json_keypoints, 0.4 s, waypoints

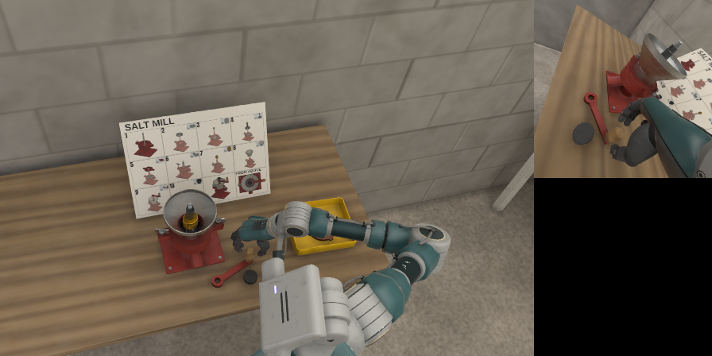R 435 -215 833, 0 -1 -100, 81 59 -1, 42, tips 15 18 124, 23 75 125, 6 76 125, -10 40 66, -21 39 59. Base. Camera -87 302 2153, 42 -43 -80, -61 -78 10
{"arm": {"points": [435.2, -213.7, 952.7, 410.2, -233.1, 832.9, 460.4, -196.7, 832.6], "thumb": [14.8, 18.4, 124.4], "index": [23.3, 75.4, 125.2], "middle": [6.5, 75.6, 125.2], "ring": [-10.0, 40.0, 66.0], "little": [-21.3, 38.6, 59.4]}, "base": [0.0, 0.0, 0.000]}

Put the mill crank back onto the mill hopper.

{"arm": {"points": [434.7, -214.3, 933.0, 410.4, -233.6, 813.0, 461.0, -197.0, 813.0], "thumb": [14.9, 17.8, 124.4], "middle": [6.4, 75.7, 125.1], "ring": [-10.1, 40.0, 65.6], "little": [-21.0, 38.7, 59.4]}, "base": [0.0, 0.1, 0.001]}
